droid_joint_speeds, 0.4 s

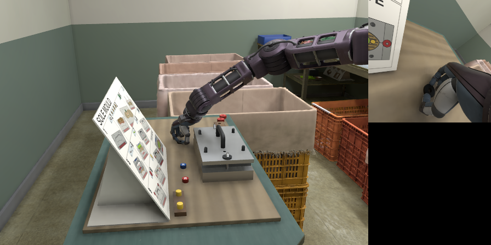R joints 80 33 -119 53 60 -44 85, 645 -317 9, 0 0 -100, 80 -60 0, 11, tips 14 22 90, 14 56 91, 5 36 58, -8 34 51, -18 33 47. Torso joints 669. Base. Camera 367 758 483, 22 -91 -34, -97 -23 -2

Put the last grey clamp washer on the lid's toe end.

[0.18, 0.06, 0.05, 0.19, 0.04, -0.20, -0.02, 0.90, 0.000, 0.000, 0.000, 0.000, 0.000, 0.000, 0.000, 0.000, 0.000, 0.000, 0.000, 0.000, 0.002, 0.003, -0.002, 0.000, 0.000, 0.000, 0.000]
